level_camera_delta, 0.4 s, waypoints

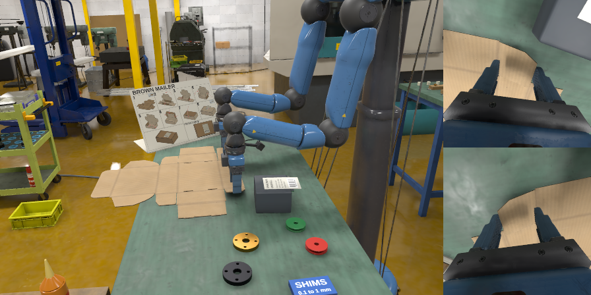R -6 576 1382, 0 100 -5, 9 -5 -99, 61. L 26 575 1054, -1 100 5, 10 5 -99, 62. Base. Camera 616, -1 38 92, 100 4 0

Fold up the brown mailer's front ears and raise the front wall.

R510484503499500499498 L504485523502501500498 B500500500
